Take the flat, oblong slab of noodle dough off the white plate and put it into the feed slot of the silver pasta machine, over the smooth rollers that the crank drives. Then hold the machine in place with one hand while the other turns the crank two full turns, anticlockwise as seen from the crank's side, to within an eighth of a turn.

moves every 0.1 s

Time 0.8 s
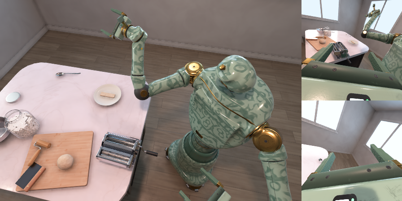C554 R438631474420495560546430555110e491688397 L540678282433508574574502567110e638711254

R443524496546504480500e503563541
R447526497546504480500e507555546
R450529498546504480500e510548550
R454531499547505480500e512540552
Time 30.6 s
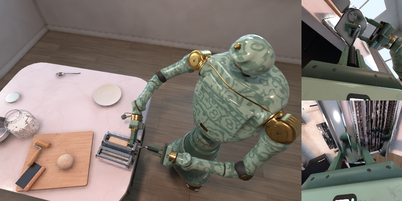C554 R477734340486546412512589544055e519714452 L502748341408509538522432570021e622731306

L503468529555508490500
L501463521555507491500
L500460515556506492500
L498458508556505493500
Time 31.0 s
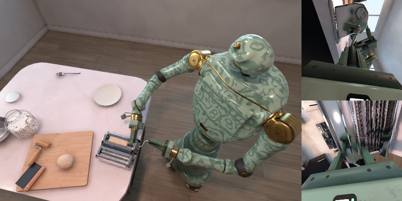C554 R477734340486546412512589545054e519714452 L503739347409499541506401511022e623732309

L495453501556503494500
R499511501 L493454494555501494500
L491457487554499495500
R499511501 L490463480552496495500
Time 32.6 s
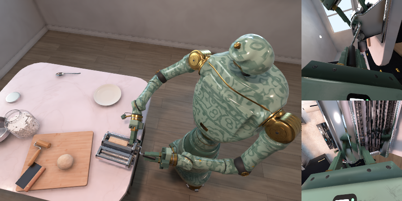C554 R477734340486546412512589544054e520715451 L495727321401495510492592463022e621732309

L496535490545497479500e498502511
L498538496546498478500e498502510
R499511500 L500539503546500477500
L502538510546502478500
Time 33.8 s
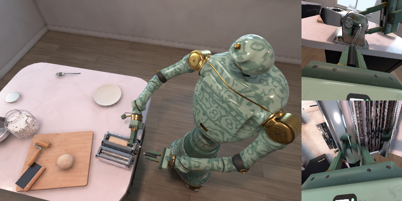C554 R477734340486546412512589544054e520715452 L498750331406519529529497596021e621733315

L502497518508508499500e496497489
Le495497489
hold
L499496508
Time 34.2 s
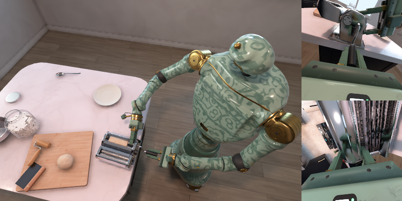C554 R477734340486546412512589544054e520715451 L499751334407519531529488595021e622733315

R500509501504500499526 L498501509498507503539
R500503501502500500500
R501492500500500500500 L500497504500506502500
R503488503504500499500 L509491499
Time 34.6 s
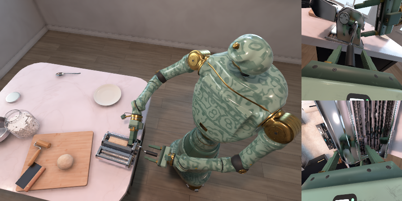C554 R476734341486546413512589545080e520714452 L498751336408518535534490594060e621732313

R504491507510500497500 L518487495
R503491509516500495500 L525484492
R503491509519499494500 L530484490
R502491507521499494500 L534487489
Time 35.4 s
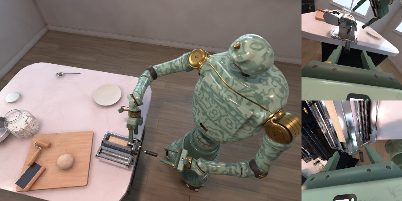C554 R478723345494582443521557579080e503698444 L520743329409518537536490593060e642732307

R502458506503500499500 L505499499
R502462505
R501473503
R501485501
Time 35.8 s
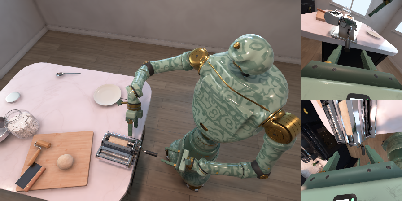C554 R479708348494583445522555581080e498689443 L521742329409517537536489593060e644732307

R501493501
hold
hold
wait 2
R500500500
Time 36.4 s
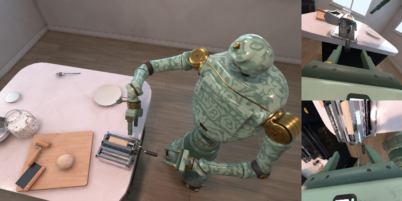C554 R479707348495583445522555581080e497688444 L521742329409517537536489593060e644732307

L501499500
R500501500 L502499500
hold
hold
L501499501
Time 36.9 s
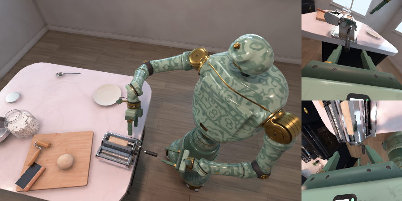C554 R479707348495583445522555581080e497688444 L522742329409517537536489593060e644732307

hold
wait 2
L500500500
hold
hold
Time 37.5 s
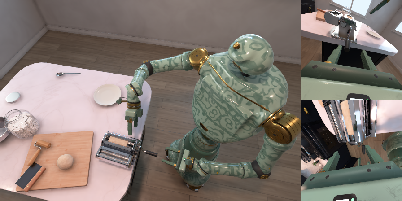C554 R479707348495583445522555581080e497688444 L522742329409517537536489593060e644732307

done
